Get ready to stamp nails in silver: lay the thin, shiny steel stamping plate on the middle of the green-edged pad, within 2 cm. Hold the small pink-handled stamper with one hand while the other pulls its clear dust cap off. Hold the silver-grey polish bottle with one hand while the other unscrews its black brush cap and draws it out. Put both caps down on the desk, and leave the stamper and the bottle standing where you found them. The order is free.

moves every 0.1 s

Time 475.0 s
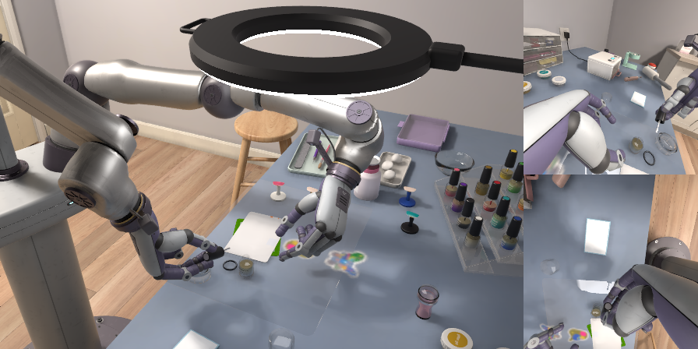C532 R478638400580540544462591485009t516539636i524566638m506562637r489528570 L515640413430571498484487598024t516481636i525417638m506464598r489469588

R494504498512513503500
R494504498512513503500
R494503498513513503500t502518494i499485494m500495498
R495503497514513503500
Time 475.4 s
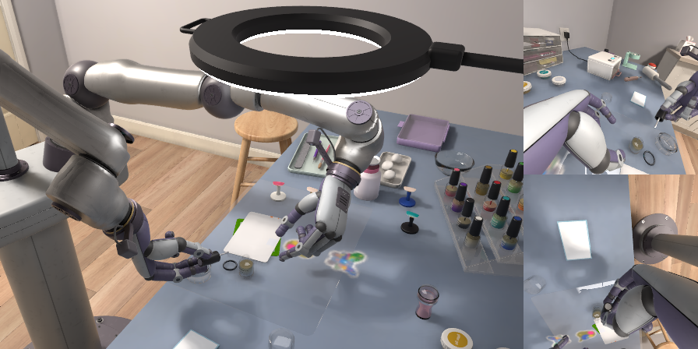C532 R476639398587537534457590512009t516538636i524566638m505562637r489528570 L515640413430571498484487598024t516481636i525417638m505464598r489469588

R495503498513513503500
R495503498513513503500
R495503498513513503500
R495503498513512502500
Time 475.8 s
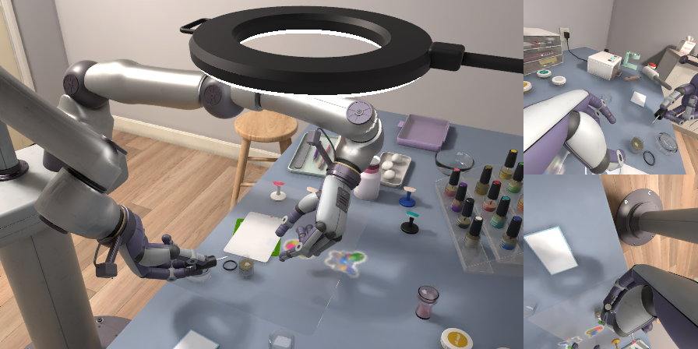C532 R474640397591535522458583537009t516538636i524565638m505562637r489528570 L515640413430571498484487598024t516481636i525417638m506464598r489469588

R495503498514512502500
R495503498514512503500
R495503498514513503500
R495503498513513503500
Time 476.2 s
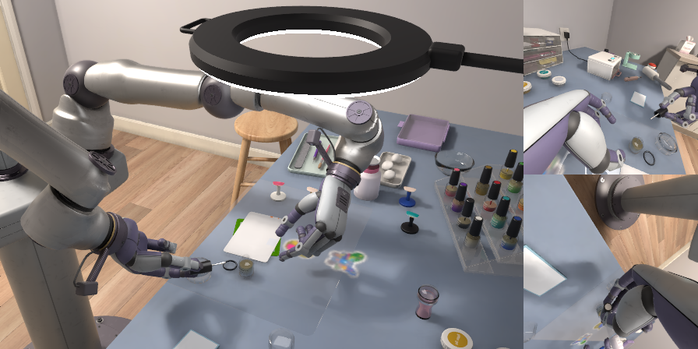C532 R472642396593536511465571561009t516538636i524565638m505562637r489528570 L515640413430571498484487598024t516481636i525417638m505464598r489469588

R495503497514512503500
R496503498514512503500
R496503498514512503500
R495503499514512503500
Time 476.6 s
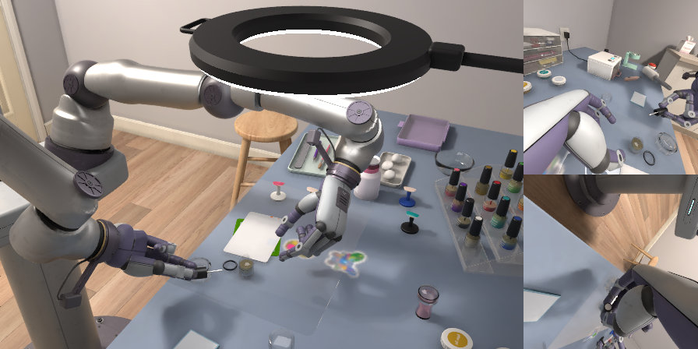C532 R470643395592539501476554580009t516538636i524565638m506562637r489528570 L515640413430571498484487598024t516481636i525417638m506464598r489469588

R495503498514512503500
R496503498514512502500
R496503498513512502500
R496503497514512503500
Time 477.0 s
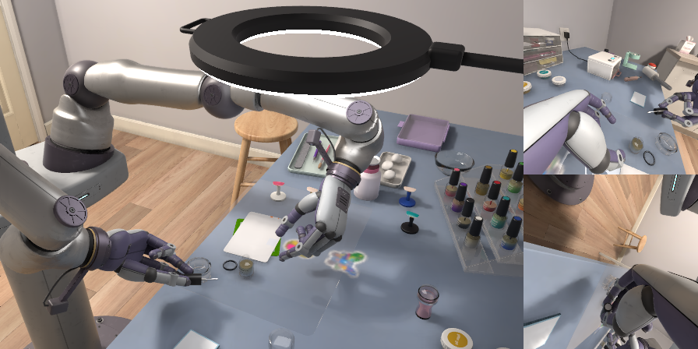C532 R468644393590544492491535593009t516538636i524565638m506562637r489528570 L515640413430571498484487598024t516481636i525417638m505464598r489469588

R496503497514511503500
R496503498514512503500
R496503498514512502500
R496504497514512502500
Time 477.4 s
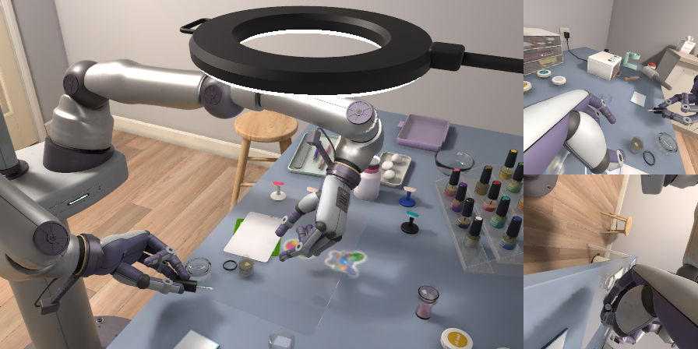C532 R466646392585550486508514599009t516538636i524565638m505562637r489528570 L515640413430571498484487598024t516481636i525417638m506464598r489469588

R496504498514512503500
R496504498514512503500
R496505497514512502500
R496506497514511502500
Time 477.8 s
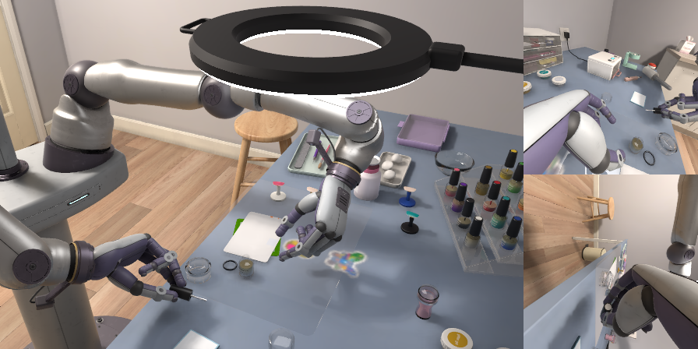C532 R465648391580557482526494596009t516538636i524565638m505562637r489528570 L515640413430571498484487598024t516481636i525417638m505464598r489469588

R497508498512510502500
R497511498510508502500
R498514499506505501500
R499515500t502514496i499489496m500497499
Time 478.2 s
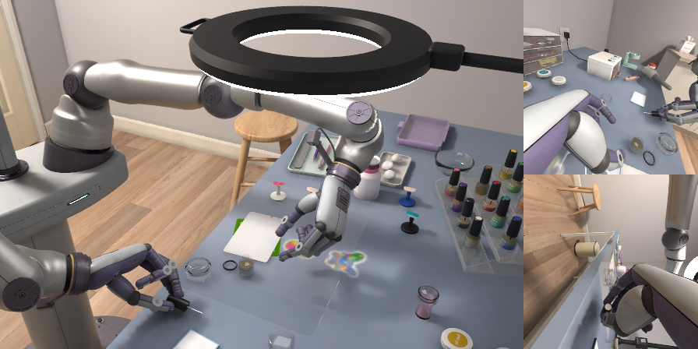C532 R463654390577562481536483592009t516538636i524565638m506562637r489528570 L515640413430571498484487598024t516481636i525417638m506464598r489469588

R500509500t501505499i500496499m500499500
Rt500499500i500501500m500501500
Rt500499500i500501500m500501500
Rt500499500i500502500m500502500
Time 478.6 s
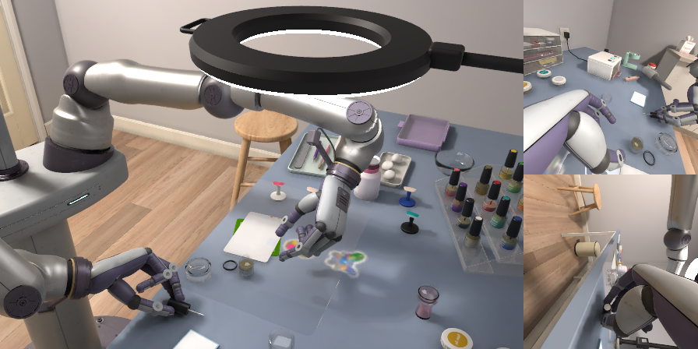C532 R463655390577561481536483592013t516536637i524567638m505563637r489528570 L515640413430571498484487598024t516481636i525417638m506464598r489469588

Rt500498500i500502500m500503500
Rt500495500i501506500m500508500r500500503
Rt501492500i501508500m500511500r500501510
Ri501506500r500501512
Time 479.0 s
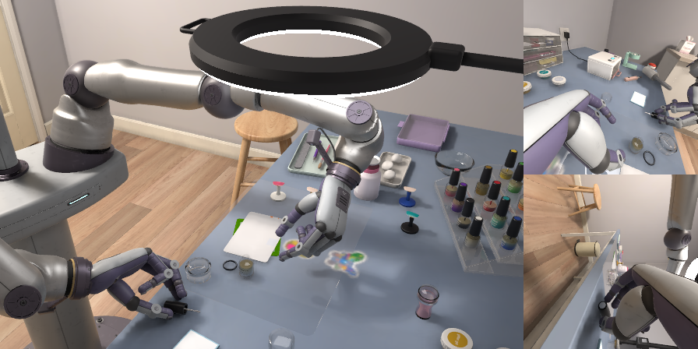C532 R463655390577561481536483592027t516530637i525574638m506573637r489528577 L515640413430571498484487598024t516481636i525417638m506464598r489469588

Rr500502510
Rr500502508
hold
Rr500501504
hold
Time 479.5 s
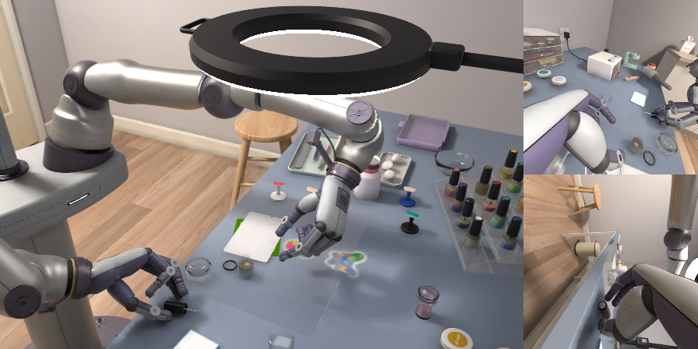C532 R463655390577561481536483592032t517528637i525576638m505575637r489530588 L515640413430571498484487598024t516481636i525417638m506464598r489469588

hold
R500492500 L497498509501500503500
R500484501 L493495520503500506500
R498477502499499500500 L490491530505500508500
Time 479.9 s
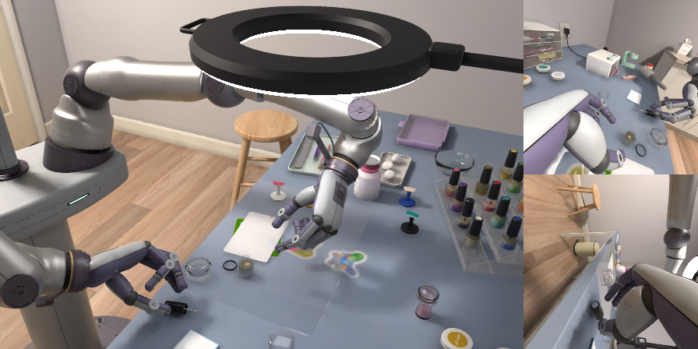C532 R463650390577561481536483592032t517528637i525576638m505575637r489530588 L513638419425567500485483597024t516481636i525417638m505464598r489469588

R496473503498498500500t500497500i500503500m500503500 L488490534506499509500t500504501i500496501
R491470505497498498500t500491500i501508500m500509500 L487489538505499510500t500506501i500494501
R488471505497498497500t500486500i501513500m500514500 L486489539505499510500
R488473503497499496500 L487489538505498509500
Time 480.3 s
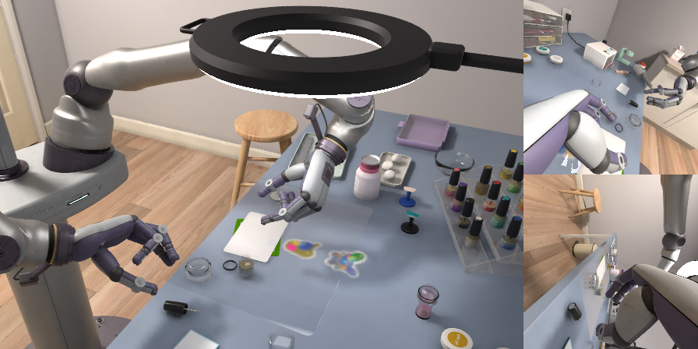C532 R459637392579558481533486594053t516517637i526586638m506587637r489530588 L506633436416555503486474595032t516486637i526412639m505464598r489469588

R490475500498501496500 L488489536504498508500
R492480499499502497500 L490491529503498506500
R495486499 L492494521502498504500
R497493499 L496497512
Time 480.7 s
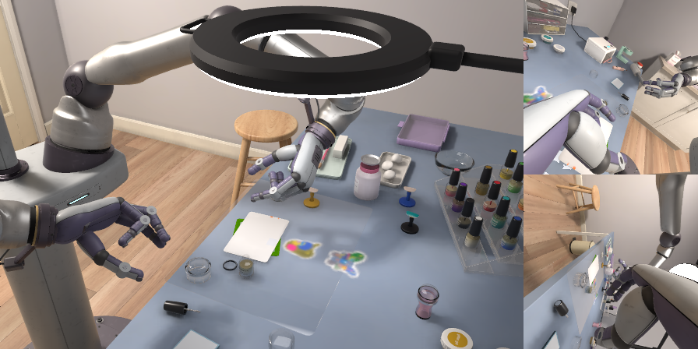C532 R456629391581555478534487593060t516513637i526589638m505590637r489530588 L501629448412548501485469594032t516487637i526412639m505464598r489469588

R499499500500500499500 L499499503501500501500
hold
hold
hold
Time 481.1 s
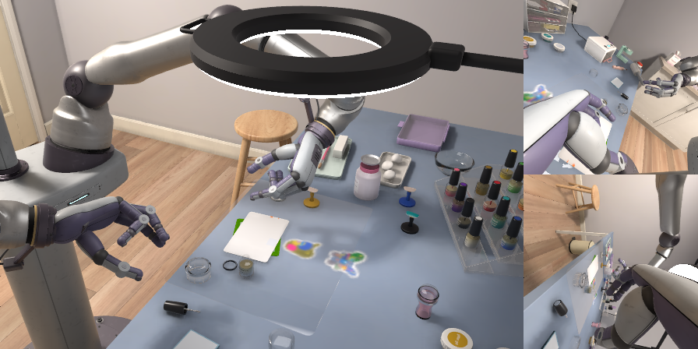C532 R456629391581554478534486593060t516513637i526589638m505590637r489530588 L501629448412547502485468594032t516487637i526412639m505464598r489469588

hold
hold
hold
hold
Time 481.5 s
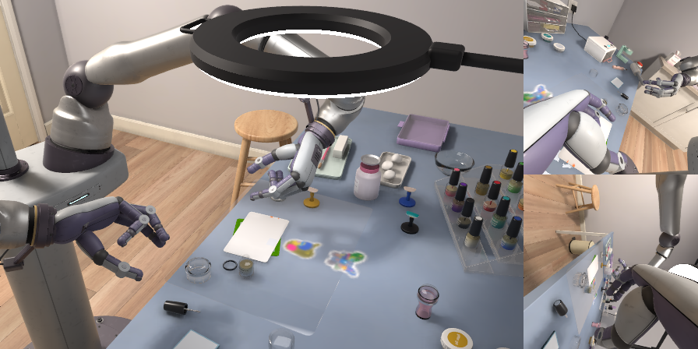C532 R456629391581554478534486593060t516513637i526589638m506590637r489530588 L501629448412547502485468594032t516487637i526412639m506464598r489469588

hold
hold
hold
hold
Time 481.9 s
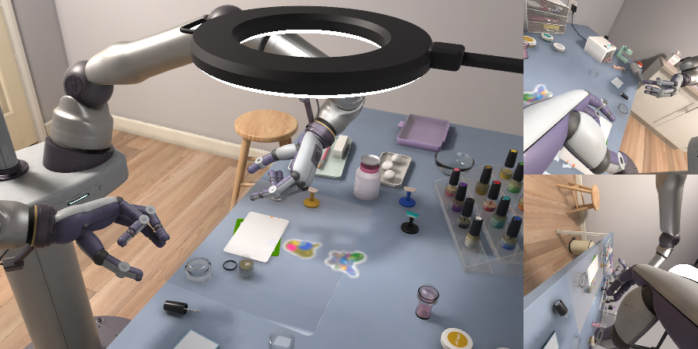C532 R456629391581554478534486593060t516513637i526589638m505590637r489530588 L501629448412547502485468594032t516487637i526412639m505464598r489469588

done
